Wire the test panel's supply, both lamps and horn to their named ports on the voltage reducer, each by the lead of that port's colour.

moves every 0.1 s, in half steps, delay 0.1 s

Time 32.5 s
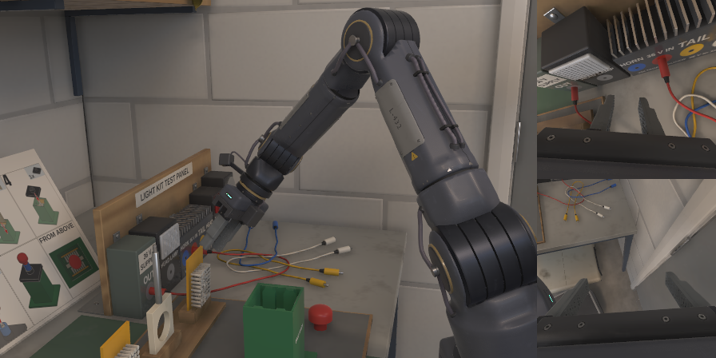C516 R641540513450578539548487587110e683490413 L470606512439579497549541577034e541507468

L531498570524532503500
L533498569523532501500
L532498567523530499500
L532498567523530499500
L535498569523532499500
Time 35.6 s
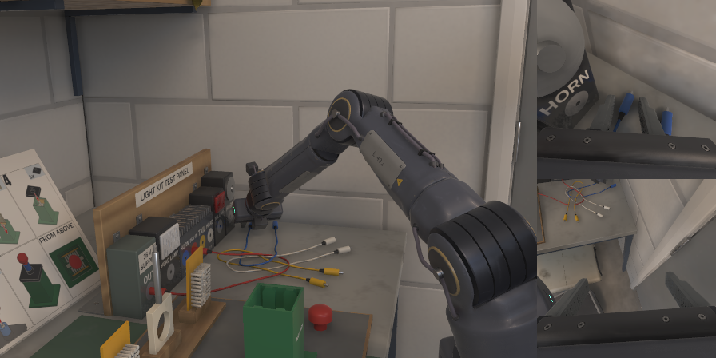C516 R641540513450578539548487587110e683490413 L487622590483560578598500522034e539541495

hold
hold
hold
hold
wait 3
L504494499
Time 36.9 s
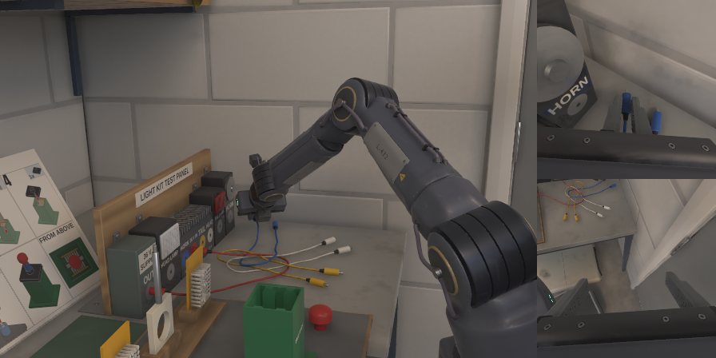C516 R641540513450578539548487587110e683490413 L490615588482560578597500523012e542534493

L508442432500470500500
L491472421498466501500
L482494418498464501500
L476504417498462501500
L474506424500460500500
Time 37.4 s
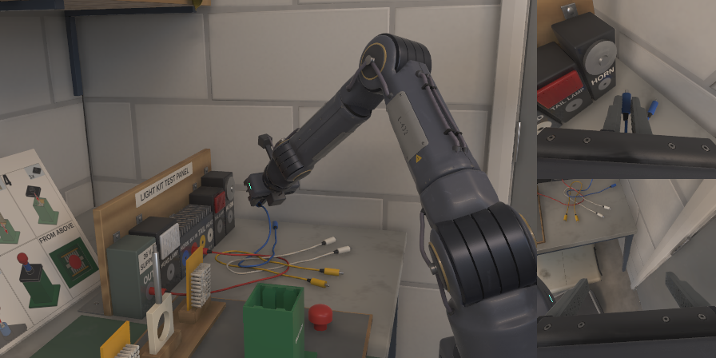C516 R641540513450578539548487587110e683490413 L490602571463560571588500547012e553518484

L472504427501460502500
L474504426501460502500
L476504424501460502500
L476506424500460500500
L475506422500462500500
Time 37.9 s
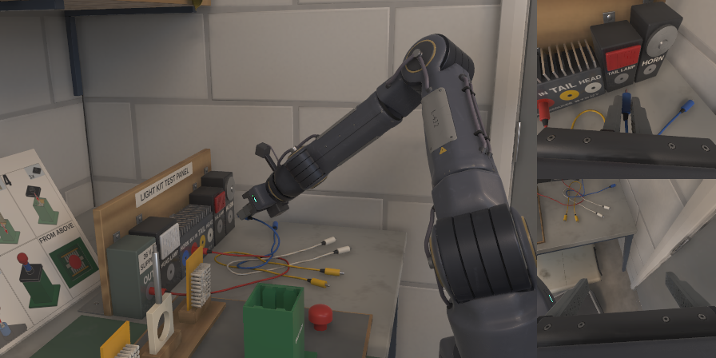C516 R641540513450578539548487587110e683490413 L483604552441560554567500574012e571520488

L476506417500462500500
L474506412500462500500
L471508404498462501500
L466512402498468501500
L461516405500478500500
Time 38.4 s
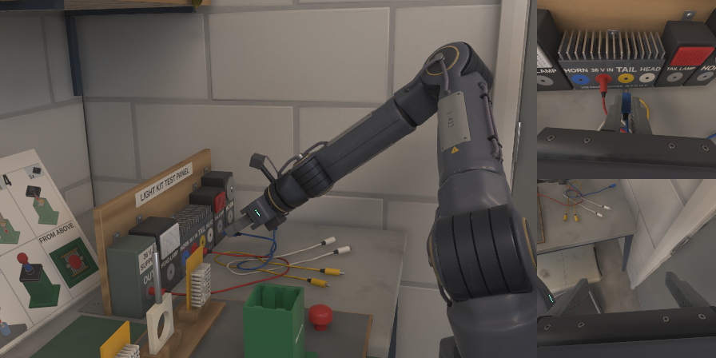C516 R641540513450578539548487587110e683490413 L476606529426560529537500593012e578524491

L453524427500486500500
L452528456
L462526485
L473520496
L485510500
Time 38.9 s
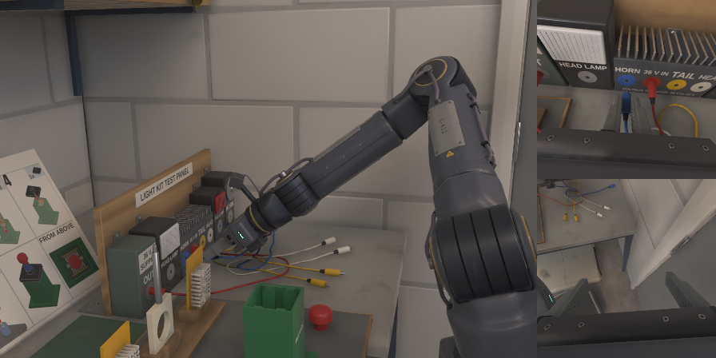C516 R641540513450578539548487587110e683490413 L466612516423560523528500596012e573530495

hold
hold
hold
hold
hold
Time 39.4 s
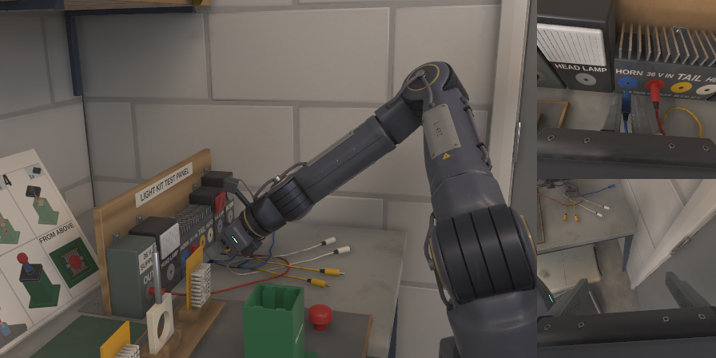C516 R641540513450578539548487587110e683490413 L464613516423560523528500596012e571531496

hold
hold
hold
hold
hold
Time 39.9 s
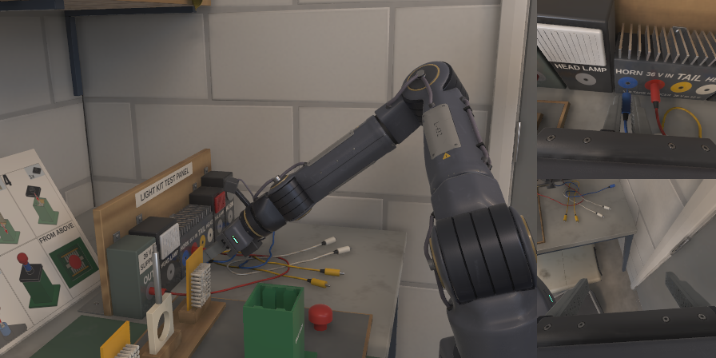C516 R641540513450578539548487587110e683490413 L464613516423560523528500596012e571531496

hold
L496498499
L490498503
L487498504
L486498502
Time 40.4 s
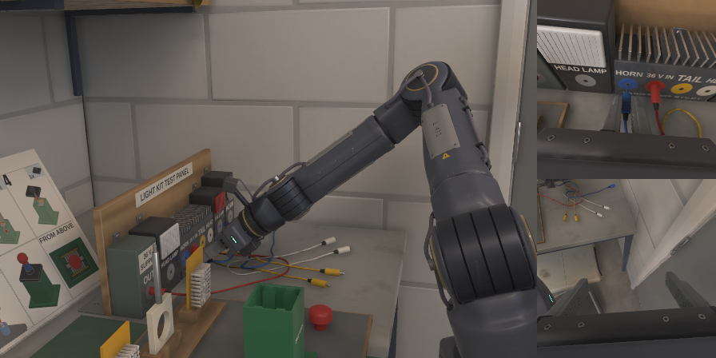C516 R641540513450578539548487587110e683490413 L463613517423560523528500596012e570531496

L485498500
L486498502
L484498503
L480498504
L477498505
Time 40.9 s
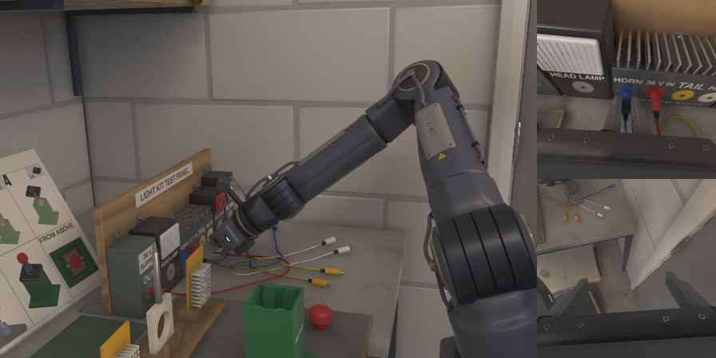C516 R641540513450578539548487587110e683490413 L460613518424561522528500596012e566530495

L471498507
L471498507
L480498504
L488498502
L496498499
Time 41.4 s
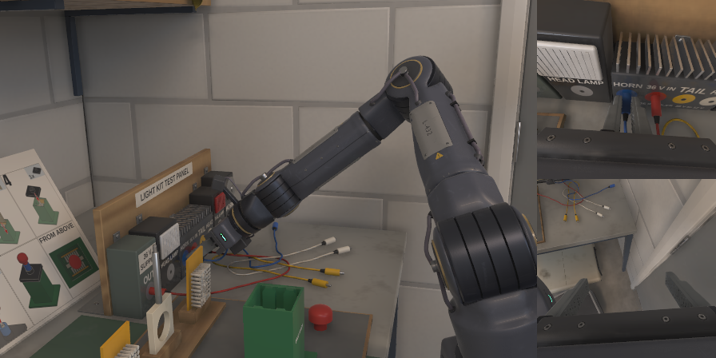C516 R642540513450578539548487587110e683490413 L459613518424562522528501596012e563529494

L501498497
L503498497
hold
hold
L501498497500500500514
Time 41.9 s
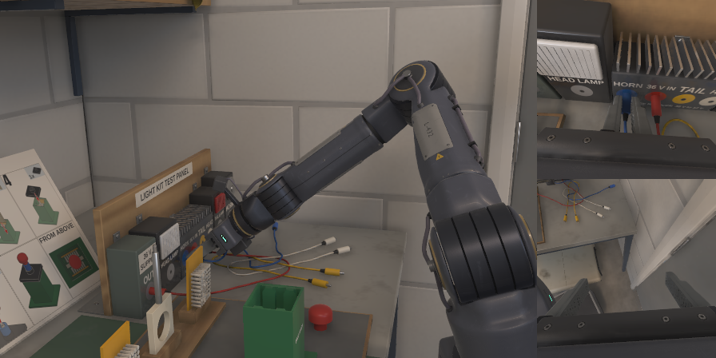C516 R641540513450578539548487587110e683490413 L459613518424560523529500596012e565531496

hold
hold
hold
hold
hold
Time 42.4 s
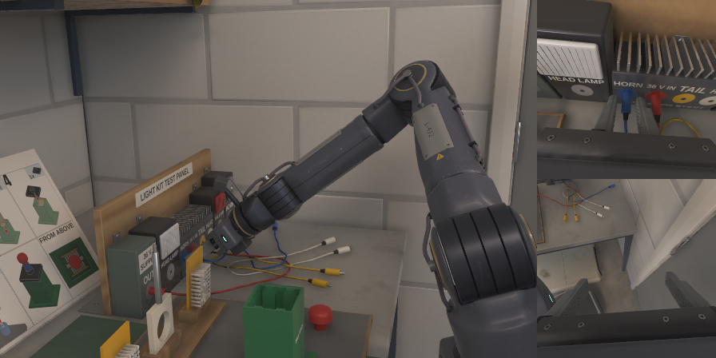C516 R641540513450578539548487587110e683490413 L459613518424560523529500596026e565531496

L504494499
L517480495
L532466496500502500500
L549458509500514500500
L560458525500526500500
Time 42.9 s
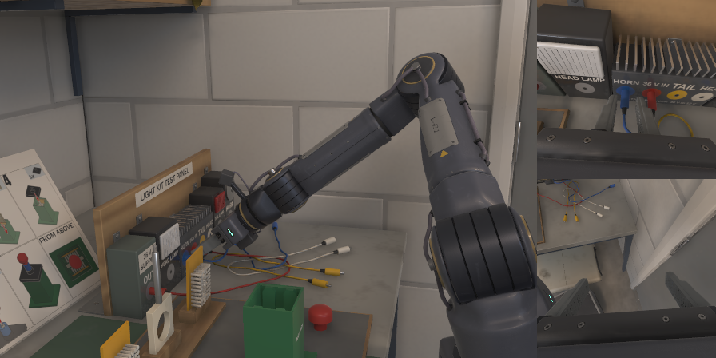C516 R641540513450578539548487587110e683490413 L463609518424560524530500595026e568527494

L559472540499536498500
L549488549499538498500e501470477
L540498552499540498500e486480483
L537500549499540498500e483484487
L534500548499540498500e477486488
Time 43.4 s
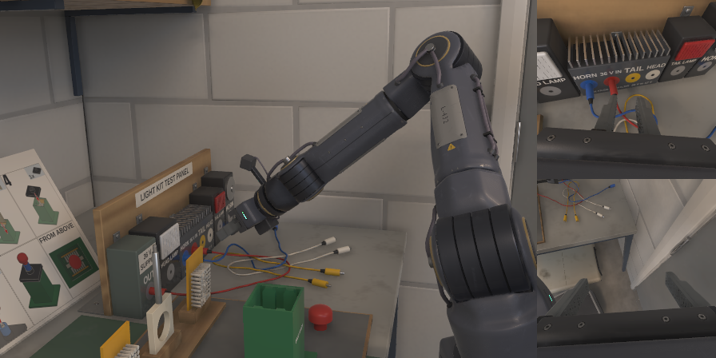C516 R641540513450578539548487587110e683490413 L476605529436561546558500581026e572519487

L532498547499540498500e471486488
L531500545499540498500e467488488
L531498545499540498500e465488488
L529500545497540499500e463492491
L529498545497540499500e462496493
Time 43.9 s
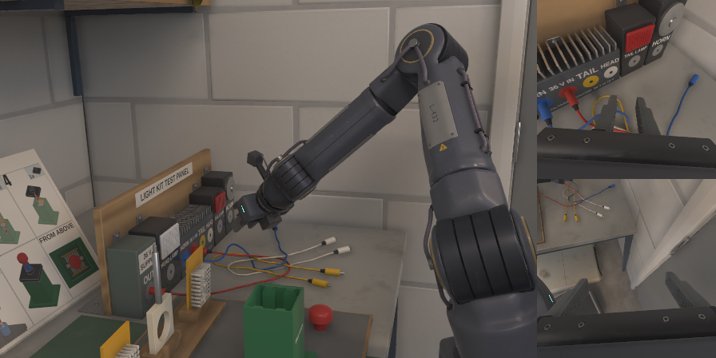C516 R641540513450578539548487587110e683490413 L485605542458563565585500553026e564515484

L529500543497540499500e465500496
L529498543499540498500e468504500
L529498543499540498500e473512507
L531498545497540499500
L530502547497540499500
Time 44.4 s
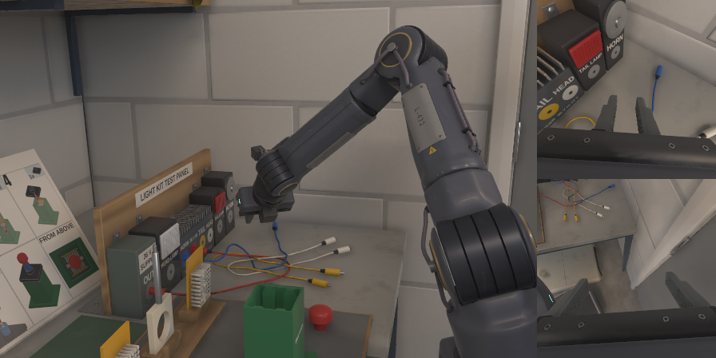C516 R641540513450578539548487587110e683490413 L492605553482565574597500524026e557516484

L527506550497540499500
L522510556498540501500
L521514558498538501500
L515514552500530500500
L512512543500522500500
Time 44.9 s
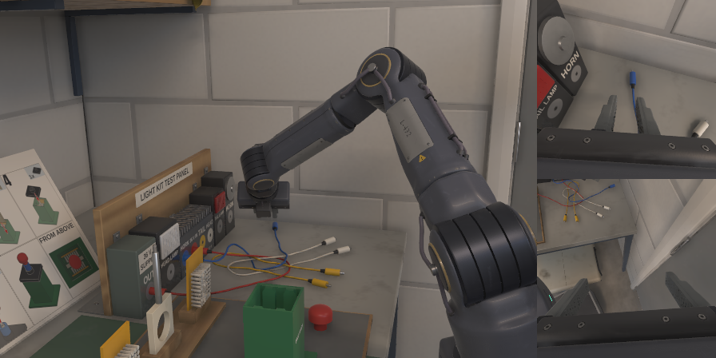C516 R641540513450578539548487587110e683490413 L498608567507567574599500490026e551524489

L507506523500512500500
hold
hold
hold
L505506515506494500500
L510516532510488499500
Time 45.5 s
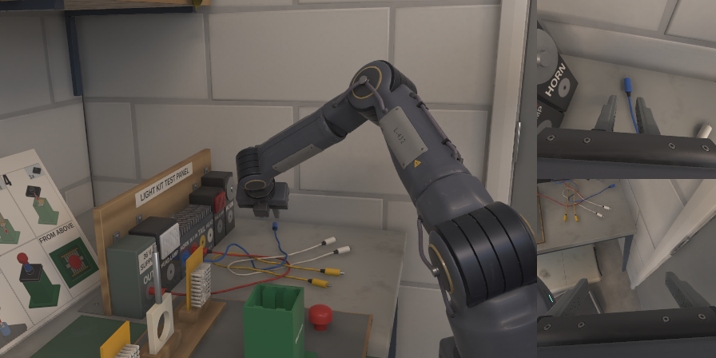C516 R641540513450578539548487587110e683490413 L499610571513567573598500482026e548530492

L515528546516480497500
L514532550518478498500
L512536543513482500500
L507532529506492500500
L504526518
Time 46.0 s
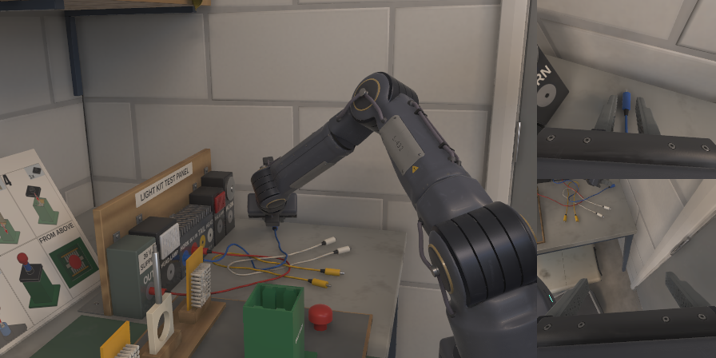C516 R641540513450578539548487587110e683490413 L502617582503558582600500497026e550536496

L501520510
L501510504
L502502499
hold
L501498497500500500474
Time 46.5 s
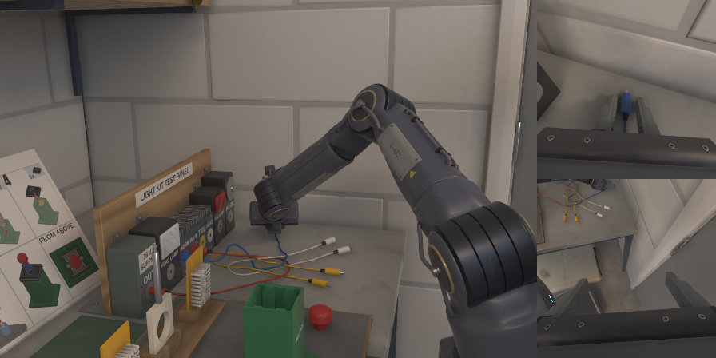C516 R641540513450578539548487587110e683490413 L502622585502557582600500498026e549540498

hold
hold
hold
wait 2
L502494499
L502476499
